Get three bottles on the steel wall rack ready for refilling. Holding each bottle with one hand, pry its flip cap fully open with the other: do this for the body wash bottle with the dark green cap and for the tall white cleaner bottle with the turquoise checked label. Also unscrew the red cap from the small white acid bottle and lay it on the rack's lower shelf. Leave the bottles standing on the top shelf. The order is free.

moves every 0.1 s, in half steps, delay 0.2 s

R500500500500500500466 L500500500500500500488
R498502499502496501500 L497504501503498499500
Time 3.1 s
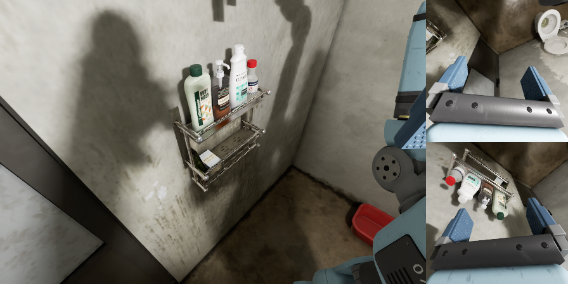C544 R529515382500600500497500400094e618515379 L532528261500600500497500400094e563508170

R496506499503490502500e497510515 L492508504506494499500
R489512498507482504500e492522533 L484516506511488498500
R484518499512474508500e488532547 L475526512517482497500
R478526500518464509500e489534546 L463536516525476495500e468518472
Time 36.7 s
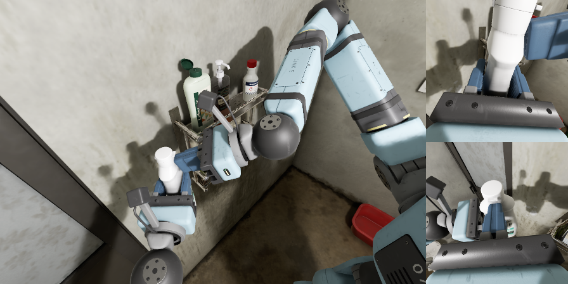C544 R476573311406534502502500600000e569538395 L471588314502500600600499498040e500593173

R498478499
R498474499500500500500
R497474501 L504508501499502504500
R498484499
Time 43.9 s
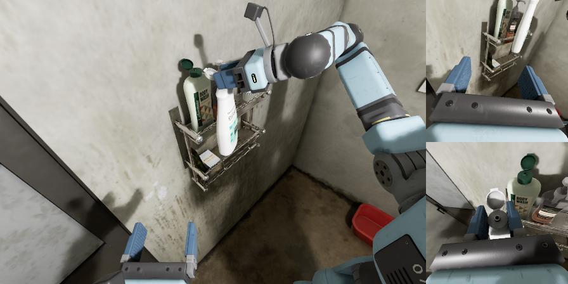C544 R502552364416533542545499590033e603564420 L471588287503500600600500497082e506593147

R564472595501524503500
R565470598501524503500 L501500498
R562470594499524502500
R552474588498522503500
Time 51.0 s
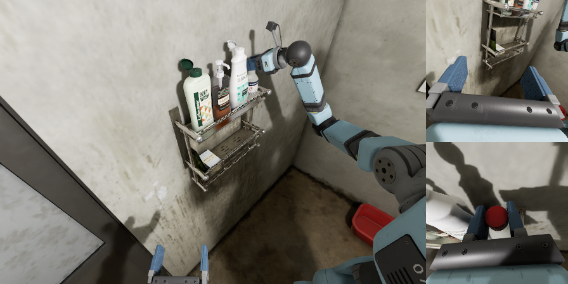C544 R527578435427534559562500578034e613647418 L471624290503500600600500497094e506622150

hold
hold
hold
R500488500
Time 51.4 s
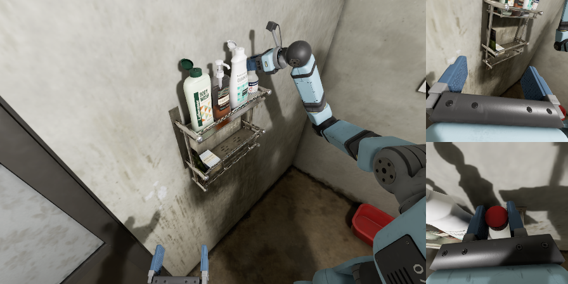C544 R527578435427534559562500578034e613647418 L471624290503500600600500497094e506622150

R500474500
R501456498
R504440493
R514436483
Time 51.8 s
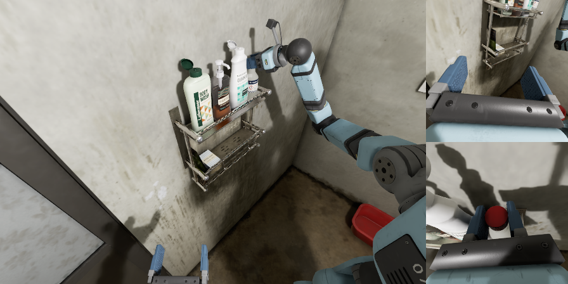C544 R527575435427535559562500578034e612642420 L471624290503500600600500497094e506622150

R527444470
R540462454
R546482442502498501500
R530498429502496501500
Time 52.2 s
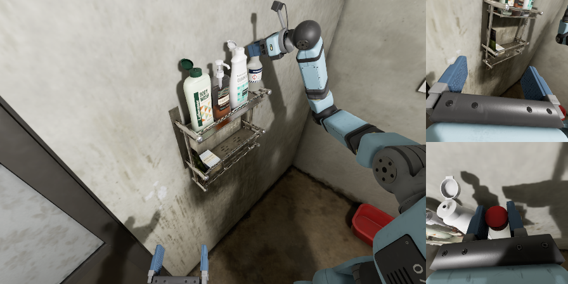C544 R531562430427535559562500578034e610633424 L471624290503500600600500497094e506622150

R509508422500494500500
R479518419500490500500
R458524419500486500500
R445530416500484500500
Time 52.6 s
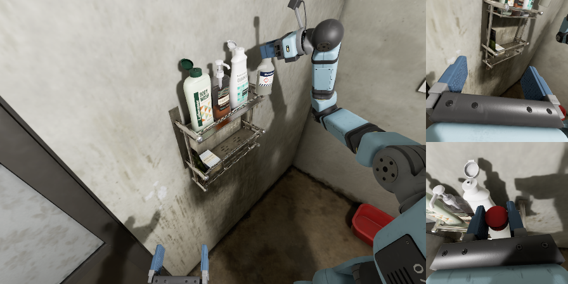C544 R536562414425534556560500580034e609631424 L471624290503500600600500497094e506622150

R442530414500484500500
R442530414500486500500
R445528416500486500500
R444528415501484498500
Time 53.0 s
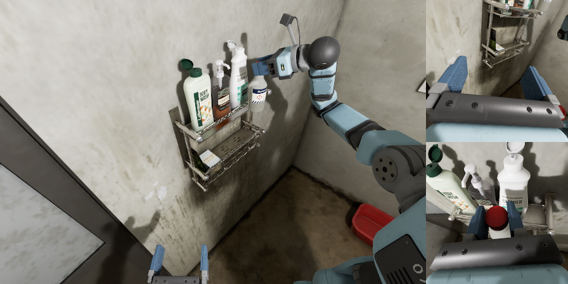C544 R524569396419534548551500586034e610622426 L471624290503500600600500497094e506622150

R442530414501484498500
R444530415500484500500
R445530416500484500500
R444530415500484500500e474370485
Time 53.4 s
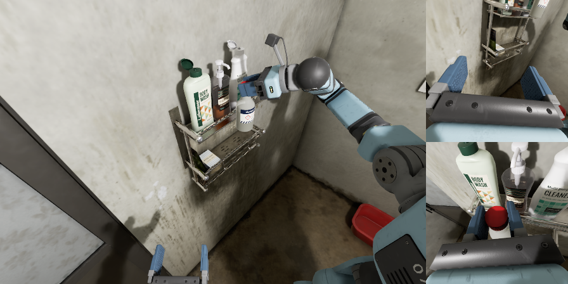C544 R510576375414534538540500592034e609600428 L471624290503500600600500497094e506622150

R443530412501484498500e457368474
R443530412501484498500
R443528416500484500500
R444530415500484500500
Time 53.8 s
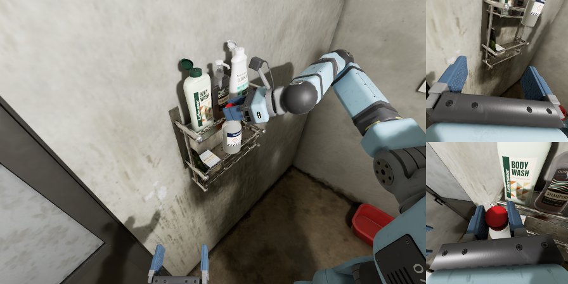C544 R499582359410534529531500595034e600571422 L471624290503500600600500497094e506622150

R443530412501484498500e414420448
R444528415501484498500
R444530417500484500500 L499500502
R445530416500484500500 L501500510
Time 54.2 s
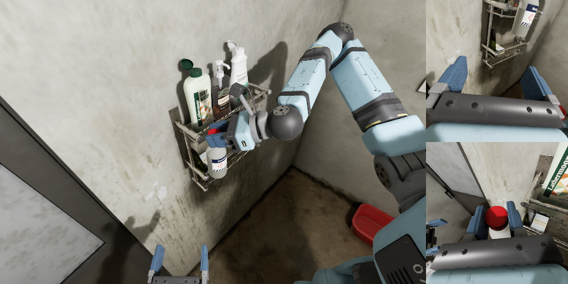C544 R487588340408534519520500598034e582552411 L471624290503500600600500497094e506622150

R445528413500484500500e411472439 L502500523
R449526421500486500500 L501500546
R456524432500488500500 L501500568e485496559
R467516452500490500500 L504500582e485494569
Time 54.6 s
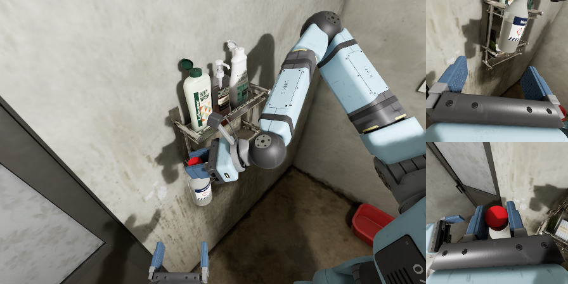C544 R474594321406534508509500600034e564545397 L471624293503500600600500497094e504622155

R479510470 L505500583e489498572
R492504487500496500500 L505498568
R498500496 L503498550
L501498532
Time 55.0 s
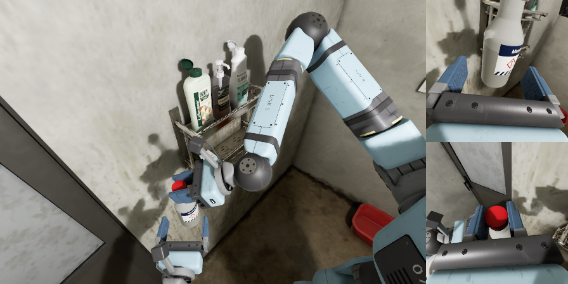C544 R468598311406534503503500600034e556544391 L471624311503500600600500497094e502622171

L501500517
L500500507
hold
hold
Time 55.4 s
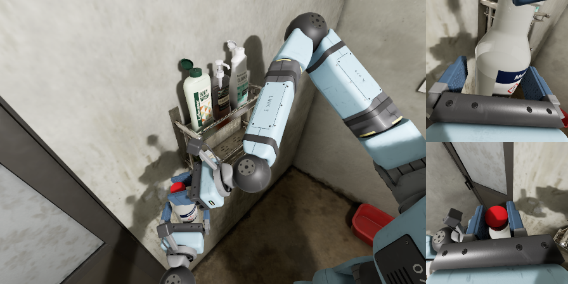C544 R468598311406534502502499600034e556544391 L471624317503500600600500497094e501622176

L501500498500500500460
L501500498500500500460
L500500500500500500460
L500500500500500500460
